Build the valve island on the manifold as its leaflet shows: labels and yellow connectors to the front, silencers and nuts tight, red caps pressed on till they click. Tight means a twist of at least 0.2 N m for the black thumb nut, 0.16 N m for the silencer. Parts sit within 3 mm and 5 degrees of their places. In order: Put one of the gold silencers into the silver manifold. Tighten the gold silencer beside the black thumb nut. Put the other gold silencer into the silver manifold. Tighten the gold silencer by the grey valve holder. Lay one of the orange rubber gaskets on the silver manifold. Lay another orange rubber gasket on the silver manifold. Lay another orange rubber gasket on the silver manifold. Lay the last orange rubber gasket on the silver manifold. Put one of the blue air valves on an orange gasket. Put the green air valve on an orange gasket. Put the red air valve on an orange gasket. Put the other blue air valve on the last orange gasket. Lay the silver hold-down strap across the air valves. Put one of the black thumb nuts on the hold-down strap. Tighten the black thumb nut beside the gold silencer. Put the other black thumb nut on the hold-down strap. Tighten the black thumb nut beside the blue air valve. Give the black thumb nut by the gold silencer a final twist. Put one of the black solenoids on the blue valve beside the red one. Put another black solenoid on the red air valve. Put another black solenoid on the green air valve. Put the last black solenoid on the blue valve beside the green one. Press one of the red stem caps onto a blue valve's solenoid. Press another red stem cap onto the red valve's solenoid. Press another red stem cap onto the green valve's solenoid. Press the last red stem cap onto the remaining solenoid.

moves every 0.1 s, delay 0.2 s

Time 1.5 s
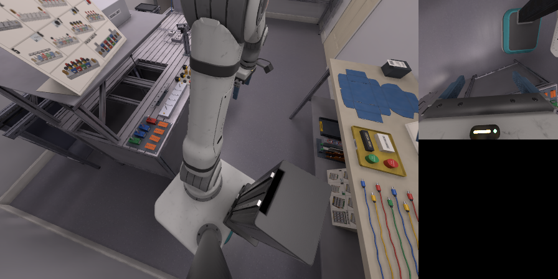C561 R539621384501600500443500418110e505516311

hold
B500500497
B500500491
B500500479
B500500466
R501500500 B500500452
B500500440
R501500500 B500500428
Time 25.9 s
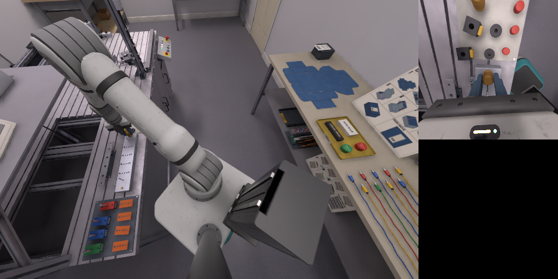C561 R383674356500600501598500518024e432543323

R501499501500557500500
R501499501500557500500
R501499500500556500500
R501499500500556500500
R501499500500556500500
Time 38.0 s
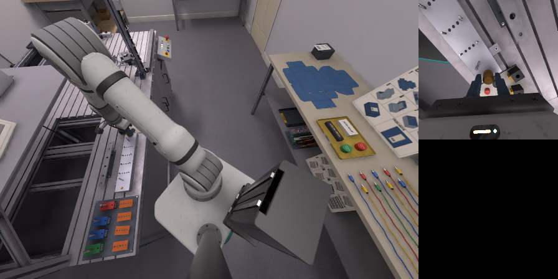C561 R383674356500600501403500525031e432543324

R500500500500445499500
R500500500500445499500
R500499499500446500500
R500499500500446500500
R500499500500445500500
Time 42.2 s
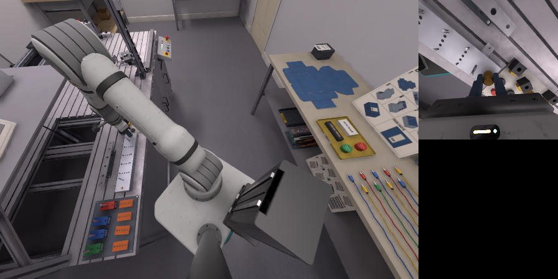C561 R383675356500600500427500568024e431543324

R501499500500544500500
R500499500500533500500
R500499500500523500500
R500499500501515500500
R500499500500510500500
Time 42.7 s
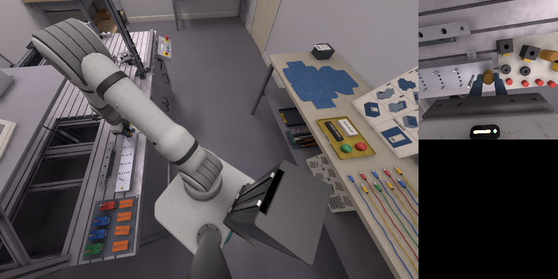C561 R383675356500600500493500600024e431543324

R500499500500507500500
R500499500500505500500
hold
hold
hold
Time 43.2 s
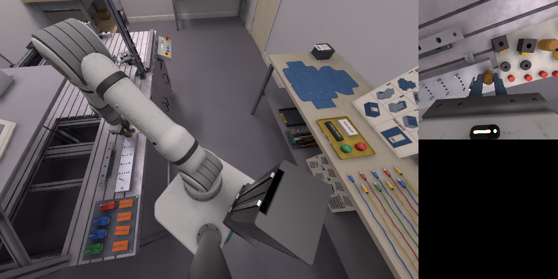C561 R383675356500600500507500600024e431543324

hold
hold
R500498500
hold
hold
R500498500500501500514
R500498500500501500508
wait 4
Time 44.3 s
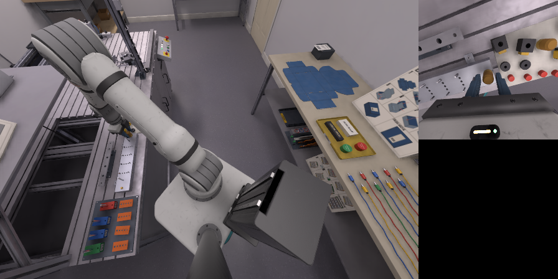C561 R383674356500600500508500600034e432543324

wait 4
R501501500
hold
R500500500
hold
hold
R500491500
R500482501500496500500
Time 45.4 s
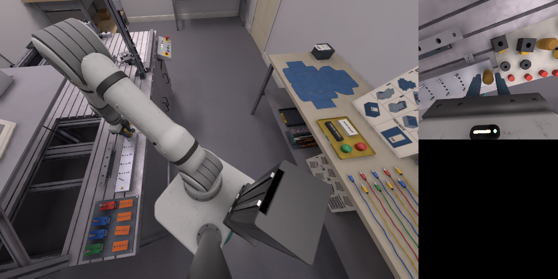C561 R383674356500600500508500600032e431543324

R498476507500482501500
R496477512500466500500
R494483517500456500500
R494491518500451500500
R494497519500450500500
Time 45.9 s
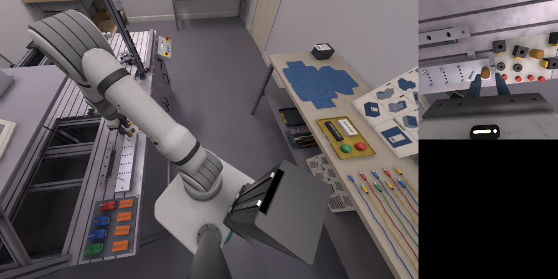C561 R383666359500600500483499599032e435540322

R494500519500449500500
R494502518501449500500
R494503518501449500500
R494504518500449500500
R494505519500449500500
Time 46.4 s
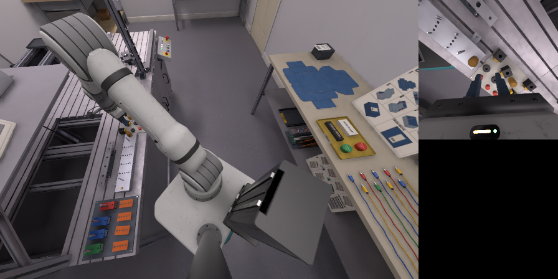C561 R379664368500600501412499547032e434543327

R495506519500449500500
R495506519500449500500
R494506518500449500500
R493505518501449500500
R494506518501449500500
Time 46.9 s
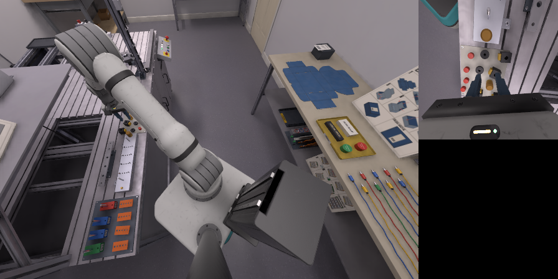C561 R376667378500600500410500457032e432549333

R494506519501450500500
R494507519500451500500
R495508517500453500500
R496508512500466500500
R498507507500480500500
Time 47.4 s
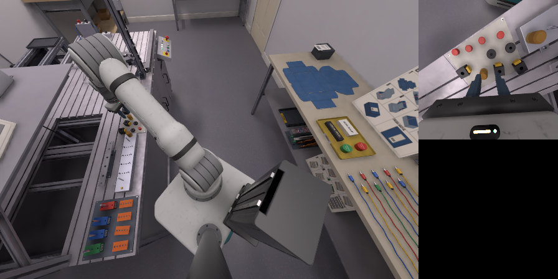C561 R373670388500600500479500402032e429556338

R499505503501491500500
R500503501
hold
hold
hold
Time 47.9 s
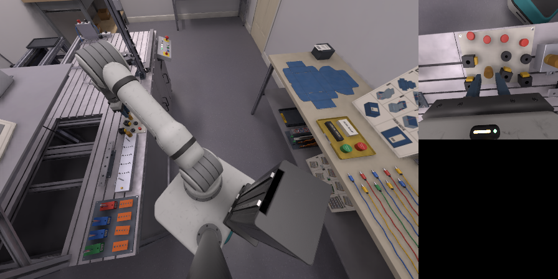C561 R372673392500600501515501401032e428561341

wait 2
R500508500
R500515499
R499517499
R500513500
R500508500
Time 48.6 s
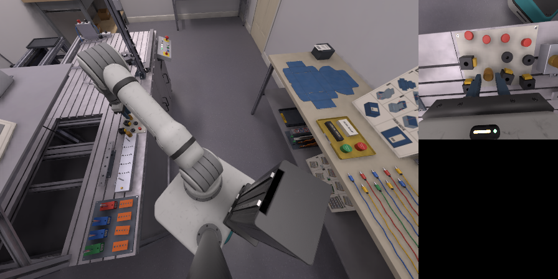C561 R372676392500600501514501401032e427562341

R500504500
R500502500
hold
hold
R500500500499500500468
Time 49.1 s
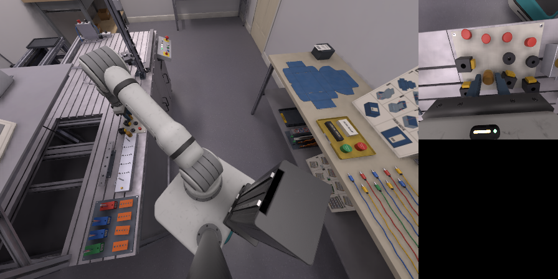C561 R372681392500600501514501401032e426565342

hold
hold
hold
hold
hold
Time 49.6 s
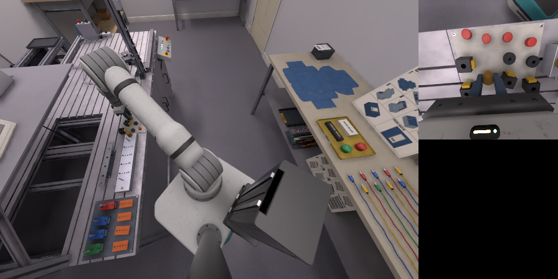C561 R372681392500600500514500401024e426565343

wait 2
R501489499
R501479496500498500500
R503470487501491500500
R505467476500482500500
R507470462500473500500
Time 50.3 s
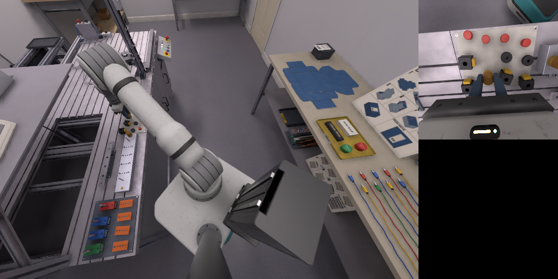C561 R372675390500600500517500401024e427562341

R510476452500466500500
R511483447500462500500
R511488445500461500500
R512491445499461499500
R512492445499460499500
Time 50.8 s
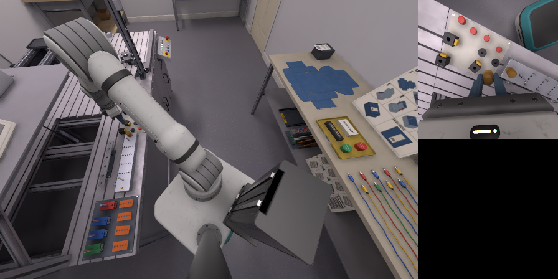C561 R376663368499600501567501426024e433545328

R511492445500460500500
R511492445500460500500
R512492445500461500500
R512493445499461499500
R512493445499460499500
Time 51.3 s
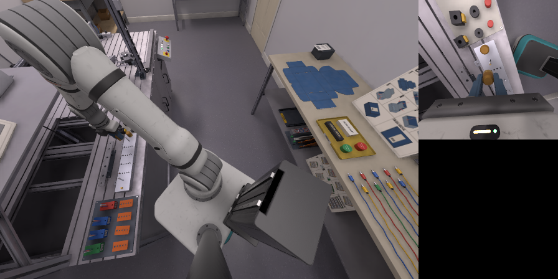C561 R382659339500600501599501490024e438533312

R511492445500460500500
R511492445500460500500
R511494444499460500500
R511498445499460500500
R511503446499461500500
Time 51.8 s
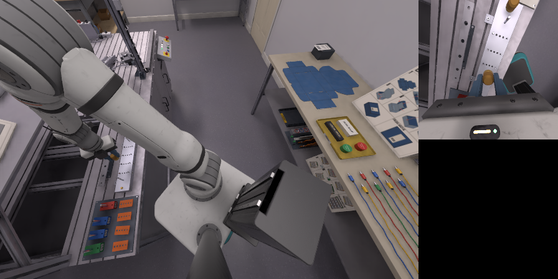C561 R388655310500600501581500559024e445525296

R510513451500465499500
R508522459500471499500
R505528473499480500500
R503529485499489500500
R501523494499495500500
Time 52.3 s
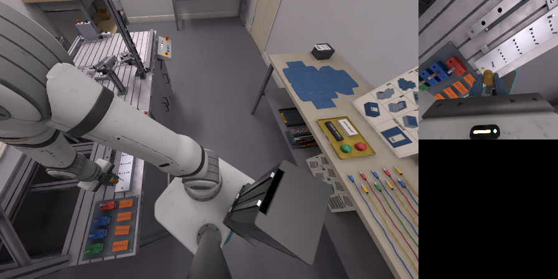C561 R393661284500600501531499595024e445524284

R500515497
R500507499
R500504500
hold
hold
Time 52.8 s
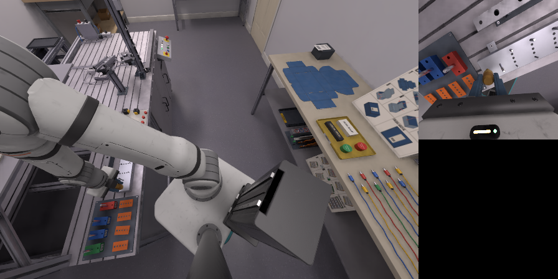C561 R394670282500600500524500597024e436529282

hold
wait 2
R499502500
R499505499
R499506499
R499505500
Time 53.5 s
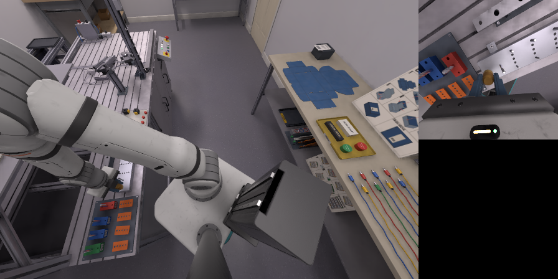C561 R393671282500600500524500597024e436530282

R500505500
R500505500
hold
hold
R500501500501522500500
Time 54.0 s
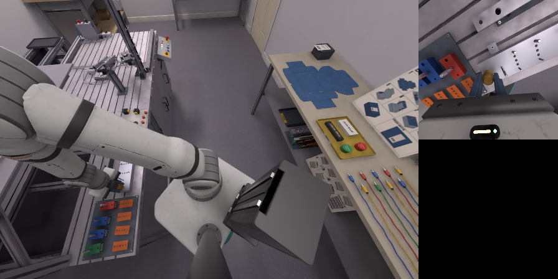C561 R393674281500600500524500597024e433532282

R500501500501545500500
R501501501500555500500
R501501501500556500500
R501501501500556500500
R501501501500556500500
